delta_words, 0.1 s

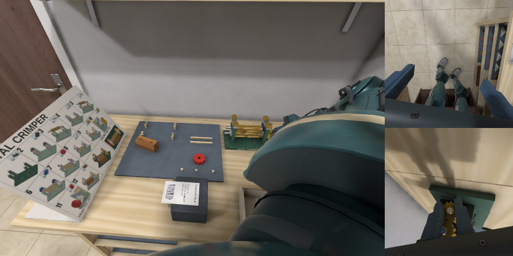R 370 548 583, -55 74 39, -6 43 -90, 19. L -466 295 -59, 0 100 0, 32 0 95, 110. Base. Head -42 41. Camera 594, 0 66 75, 100 0 0

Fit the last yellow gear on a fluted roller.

R left 3 tipaway 0 L right 0
